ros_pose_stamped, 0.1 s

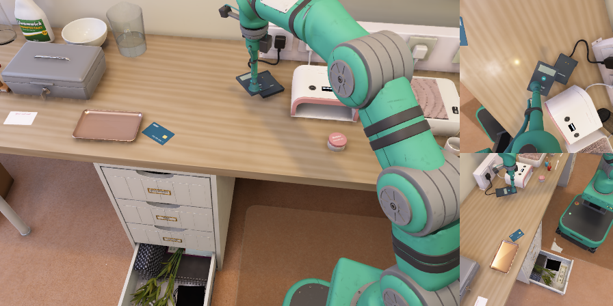R 521 -493 818, -1 -11 -99, -14 -98 11, 0. Camera 292 319 1556, 22 -59 -78, -94 -35 -1
pose: {position: {x: 0.5213, y: -0.4930, z: 0.8177}, orientation: {x: 0.996, y: -0.069, z: -0.003, w: 0.054}}
gripper: {position: 0.0000}

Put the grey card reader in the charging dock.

pose: {position: {x: 0.5203, y: -0.5152, z: 0.8149}, orientation: {x: 0.996, y: -0.073, z: -0.002, w: 0.059}}
